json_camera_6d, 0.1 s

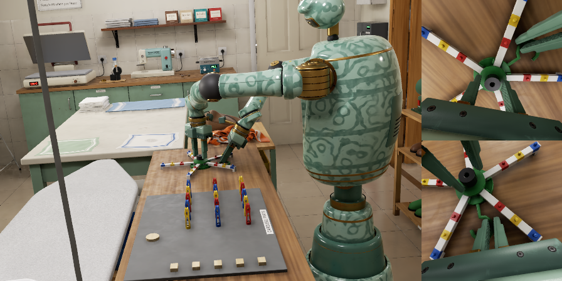R 52 73 1906, -49 84 22, -3 -26 96, 10. L -42 54 1875, 6 96 26, 69 15 -71, 42. Base. Camera 598, -7 -96 -27
{"right": {"position": [0.052, 0.073, 1.906], "rotation": [-0.871, -0.468, -0.151, -0.026, -0.263, 0.964], "gripper": 0.010}, "left": {"position": [-0.042, 0.054, 1.875], "rotation": [0.725, -0.220, 0.653, 0.686, 0.148, -0.712], "gripper": 0.042}, "base": [0.000, 0.000, 0.000]}

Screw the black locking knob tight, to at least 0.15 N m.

{"right": {"position": [0.052, 0.073, 1.906], "rotation": [-0.870, -0.469, -0.152, -0.026, -0.263, 0.964], "gripper": 0.010}, "left": {"position": [-0.041, 0.055, 1.875], "rotation": [0.725, -0.220, 0.652, 0.686, 0.148, -0.712], "gripper": 0.042}, "base": [0.000, 0.000, 0.000]}
